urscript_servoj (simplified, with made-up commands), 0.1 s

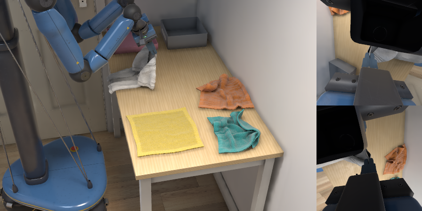R joints -22 12 121 -2 -107 -71, 513 -49 181, 41 12 -90, 91 0 41, 2. L joints -23 11 122 -3 -108 -70, 507 48 181, 41 -12 -90, -91 0 -41, 3. Torso joints 659. Base. Camera 200 -1659 1093, 16 79 -60, 98 -21 0
right: servoj([-0.3862, 0.2022, 2.1130, -0.0413, -1.8720, -1.2330])
right: rq_move(248)
left: servoj([-0.3952, 0.1944, 2.1246, -0.0467, -1.8811, -1.2243])
left: rq_move(248)
set_torso([0.659])
set_base([0.000, 0.000, 0.0000])

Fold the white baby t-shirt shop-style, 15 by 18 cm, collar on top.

right: servoj([-0.3562, 0.2656, 1.9867, -0.0092, -1.8685, -1.2420])
right: rq_move(243)
left: servoj([-0.3633, 0.2506, 2.0065, -0.0168, -1.8688, -1.2377])
left: rq_move(242)
